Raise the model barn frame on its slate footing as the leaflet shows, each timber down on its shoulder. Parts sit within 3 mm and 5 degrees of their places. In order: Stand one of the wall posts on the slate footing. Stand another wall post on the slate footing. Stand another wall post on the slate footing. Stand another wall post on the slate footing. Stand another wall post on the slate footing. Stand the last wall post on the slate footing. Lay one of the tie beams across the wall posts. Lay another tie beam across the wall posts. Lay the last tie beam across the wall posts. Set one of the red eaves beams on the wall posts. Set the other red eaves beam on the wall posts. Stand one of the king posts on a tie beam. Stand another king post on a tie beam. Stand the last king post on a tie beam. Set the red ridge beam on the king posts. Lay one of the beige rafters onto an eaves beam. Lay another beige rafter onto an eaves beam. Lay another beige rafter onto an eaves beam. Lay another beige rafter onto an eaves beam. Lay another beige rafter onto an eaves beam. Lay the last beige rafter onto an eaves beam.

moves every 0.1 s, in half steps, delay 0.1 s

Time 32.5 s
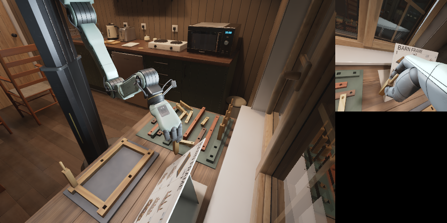C535 R501615367517598505534499406007t519536648i522569650m509554576r487546571e425598449

R412500448501536502500
R414498447501536502500
R415498446501538502500
R418498443500536503500
R421498441500536503500
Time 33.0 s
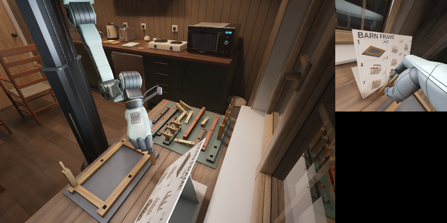C535 R480615354518598501503500400007t519536648i522569650m509554576r487546571e420599446

R423498437501536502500
R425498435501536502500
R426498434500536500500
R428500433500536500500
R426504431500534503500
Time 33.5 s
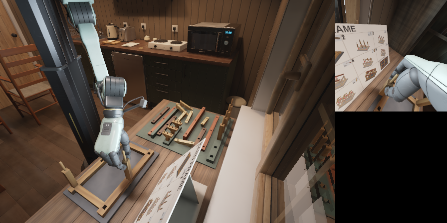C535 R456615334517598496466502406007t519536648i522569650m509554576r487546571e417594435

R429508434500528503500
R438518442498520501500
R451526455500512500500
R474530475
R494526492497500500500
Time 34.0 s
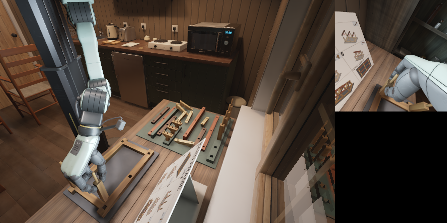C535 R439620319516599494448503415007t519536648i522569650m509554576r487546571e413589427

R501516502
hold
hold
hold
hold
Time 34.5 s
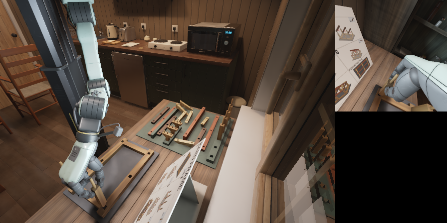C535 R439622318516598492448502414007t519536648i522569650m509554576r487546571e413590429

hold
hold
R500502500
R500508500
R500510500
R500510500
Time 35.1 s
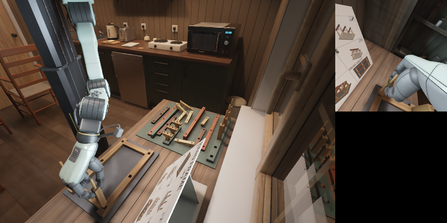C535 R439624318516598492448502414007t519536648i522569650m509554576r487546571e413590429

R500510500
R500512500
R500512500
R500510500
R500510500
